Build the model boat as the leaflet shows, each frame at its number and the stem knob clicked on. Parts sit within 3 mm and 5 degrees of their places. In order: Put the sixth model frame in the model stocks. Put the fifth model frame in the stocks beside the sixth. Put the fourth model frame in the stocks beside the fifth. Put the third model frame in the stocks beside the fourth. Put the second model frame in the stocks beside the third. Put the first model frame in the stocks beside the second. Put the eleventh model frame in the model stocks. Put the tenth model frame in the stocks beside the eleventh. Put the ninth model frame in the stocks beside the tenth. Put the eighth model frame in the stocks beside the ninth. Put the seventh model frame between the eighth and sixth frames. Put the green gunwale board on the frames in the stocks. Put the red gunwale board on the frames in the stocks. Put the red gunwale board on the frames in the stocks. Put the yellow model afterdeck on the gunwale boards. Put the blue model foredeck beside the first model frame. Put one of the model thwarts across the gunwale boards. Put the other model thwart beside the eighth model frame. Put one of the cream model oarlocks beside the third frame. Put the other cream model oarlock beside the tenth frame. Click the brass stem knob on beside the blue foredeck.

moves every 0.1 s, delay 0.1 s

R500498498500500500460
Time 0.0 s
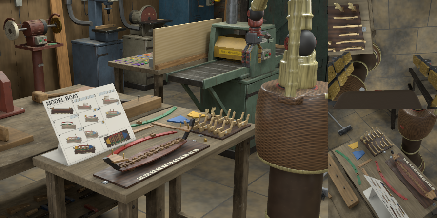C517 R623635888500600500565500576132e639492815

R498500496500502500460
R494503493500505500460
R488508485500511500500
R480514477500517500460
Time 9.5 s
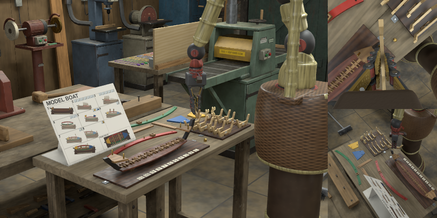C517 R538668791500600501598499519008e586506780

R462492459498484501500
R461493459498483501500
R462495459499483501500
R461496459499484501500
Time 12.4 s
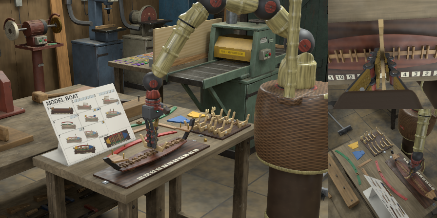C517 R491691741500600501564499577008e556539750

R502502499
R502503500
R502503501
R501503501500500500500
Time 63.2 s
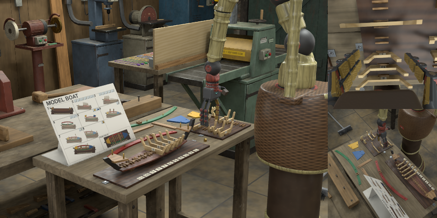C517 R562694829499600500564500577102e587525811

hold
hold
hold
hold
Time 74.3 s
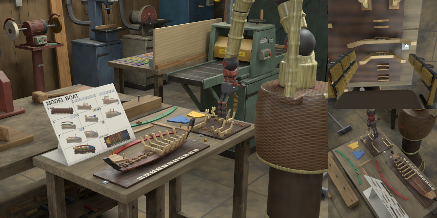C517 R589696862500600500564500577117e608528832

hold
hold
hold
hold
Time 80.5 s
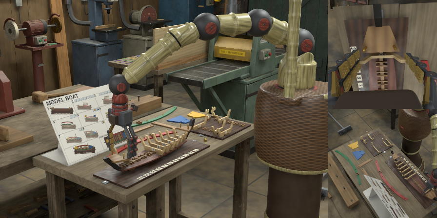C517 R460684703500600500423500564102e548562731

R504501499
R502503500
R501503500
R501503501
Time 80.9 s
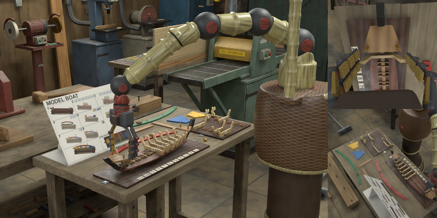C517 R460686703499600500423500564102e548562731

R502504501
R503503500
R503503500
R502503500
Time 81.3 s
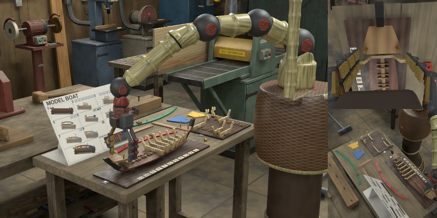C517 R460688703499600499423500564102e548563731

R501499500
hold
R502497501
hold
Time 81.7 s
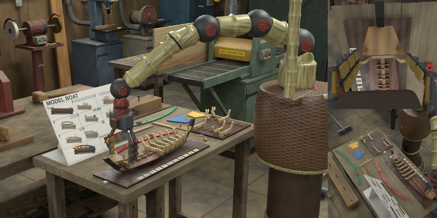C517 R460689703499600500423500564102e547564731

hold
hold
R502498500500500500510
hold
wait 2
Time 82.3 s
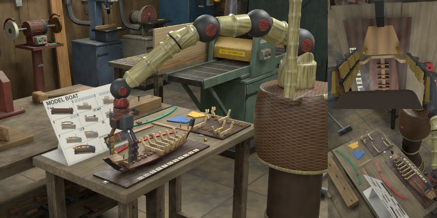C517 R460689703499600500423500564102e547564731

hold
hold
R502494501
R502488501
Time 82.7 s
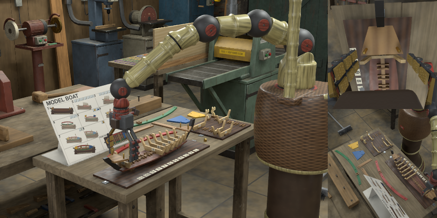C517 R460689703499600500423500564112e547564731

R503481502500500501460
R505477504500500500460
R511475511500500500460
R521478522
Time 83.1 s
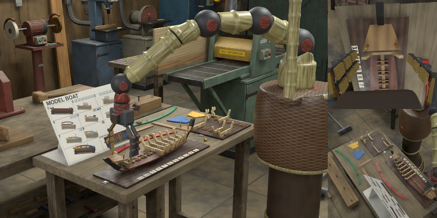C517 R461683704499600500423500564112e549558732

R530481531500500500460
R536485537500500499460
R538489539500500499460
R538492540500500499460
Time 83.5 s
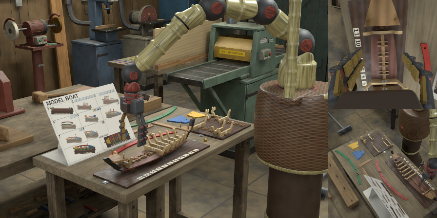C517 R472675716499600499423499564087e555541738

R537493540500500499460
R537494540501500499460
R538495540501500499466
R539496540
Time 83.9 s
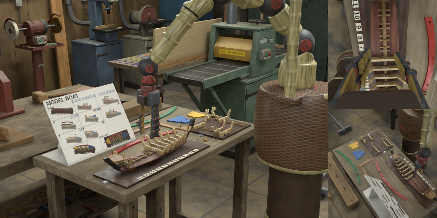C517 R488673733499600499423500564051e562529747

R539496540
R538496540
R537496539
R538497539
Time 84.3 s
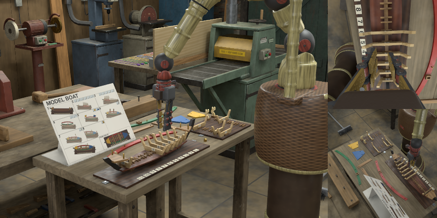C517 R504672750499600499423500564026e570520756

R538497540
R538496540
R538496540
R538497540
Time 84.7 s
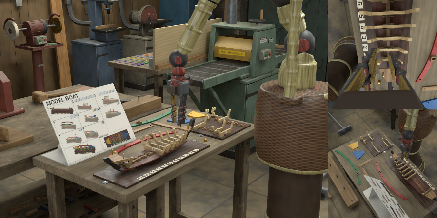C517 R520671767499600499423500564026e578513766

R538497540
R538497539
R537498539
R538500540
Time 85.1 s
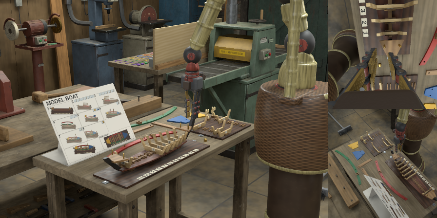C517 R536670784499600499423500564026e586509776

R537501540
R537503540
R537507539
R536511539
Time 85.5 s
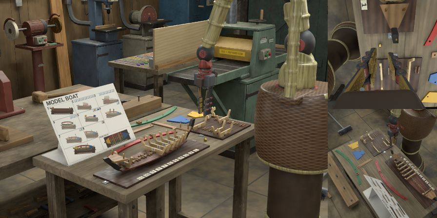C517 R552672801499600499423500564026e593507786

R534518537
R532526534
R526532527
R517536518
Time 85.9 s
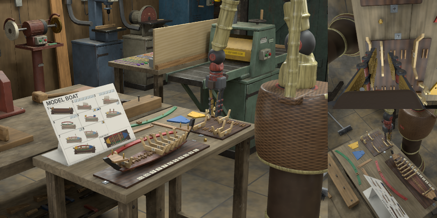C517 R567680817499600499423500564026e596512799

R509533509
R504524503
R501512501
R501503500
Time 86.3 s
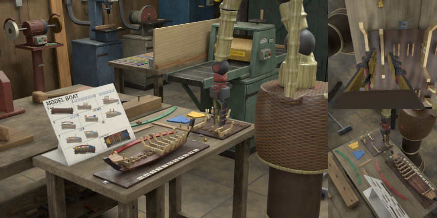C517 R571694822500600499423500564026e592523808

hold
hold
hold
hold
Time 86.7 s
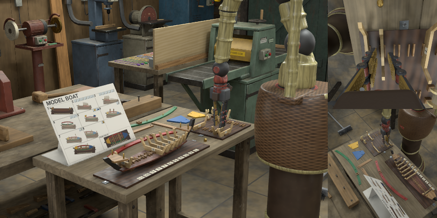C517 R571695822500600500423500564026e591524808

hold
R500500500
hold
hold
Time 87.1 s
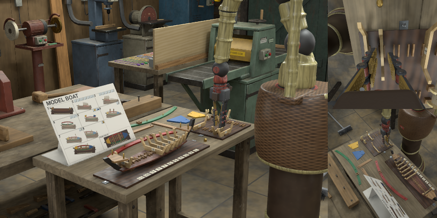C517 R571695822500600500423500564026e591524808

hold
R502501499
R502505499
R501509499
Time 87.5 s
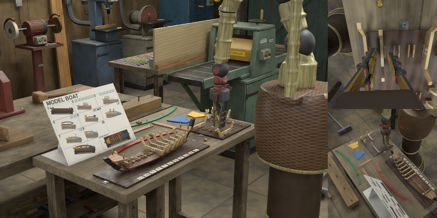C517 R571696822500600500423500564026e590524808

R501512500500500500500
R501510500
R501506500
R502502500
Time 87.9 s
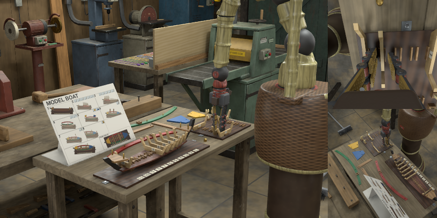C517 R571701822500600500423500564026e588529810

R502500500
hold
R501498500500500500474
hold
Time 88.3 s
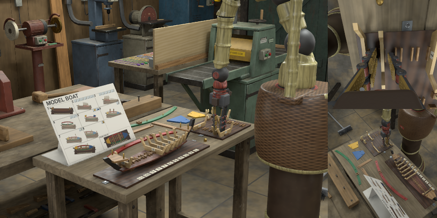C517 R571701822500600500423500564026e588530810

hold
hold
hold
hold
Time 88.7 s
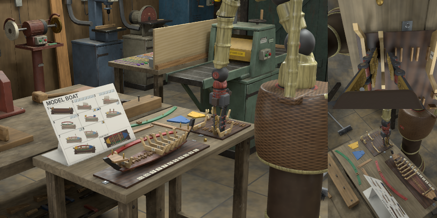C517 R571701822500600500423500564019e588529810

hold
hold
hold
hold
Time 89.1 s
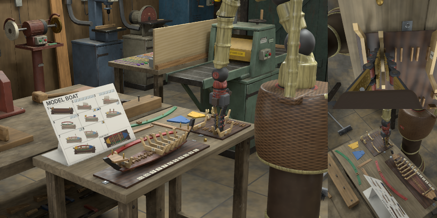C517 R571701822500600500423500564008e588529810

R501498500
R501493500
R501485500
R500476497500499500500
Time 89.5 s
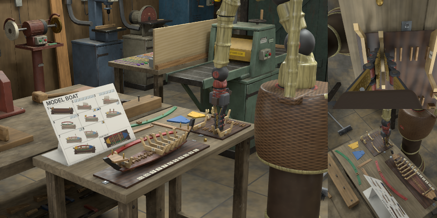C517 R571700822500600500423500564008e588529810

R498469492500497500500
R492468481500494500500
R486471469499490500500
R481477460499487499500
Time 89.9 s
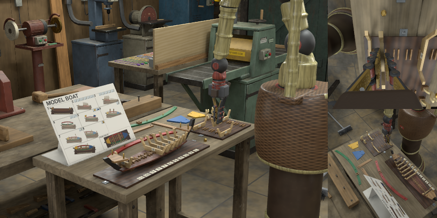C517 R568687816500600501419500559008e592519802

R478482456499486499500
R475487454499485500500
R474490454499484501500
R473492455499484501500
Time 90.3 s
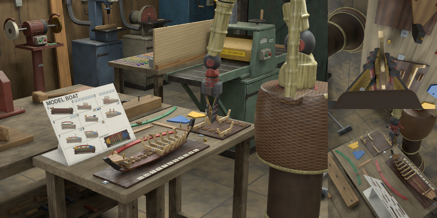C517 R558681797501600501408500540008e589512787

R472493456499484500500
R471494456499484500500
R469495456498484501500
R467496457498484501500
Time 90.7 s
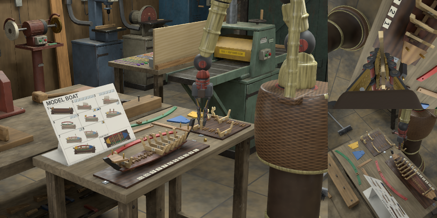C517 R545678778501600501402500518008e584512773

R467497458499483500500
R466497459499483500500
R465497459499484501500
R464497461499484501500
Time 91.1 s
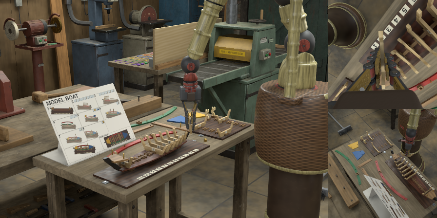C517 R530677760501600501400501493008e579514762

R463496462499484501500
R462496463499484500500
R461496464499484500500
R460497465499484501500
